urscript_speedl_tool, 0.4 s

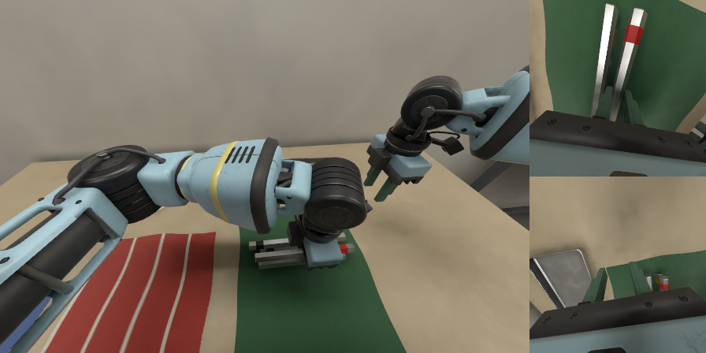R 269 317 294, 0 100 1, 10 1 -99, 40. L 86 378 168, -1 100 8, 10 8 -99, 19. Base. Head 0 43. Camera 1286, 0 68 73, 100 0 0

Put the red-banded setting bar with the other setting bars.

speedl(in_tool([0.000, 0.000, 0.000, 0.00, 0.00, 0.00]), a=5) # right
rq_move(163) # right
speedl(in_tool([0.001, 0.005, 0.049, 0.00, 0.00, 0.00]), a=5) # left
rq_move(255) # left
set_base([0.000, 0.000, 0.000])
set_head([0.00, 0.00])
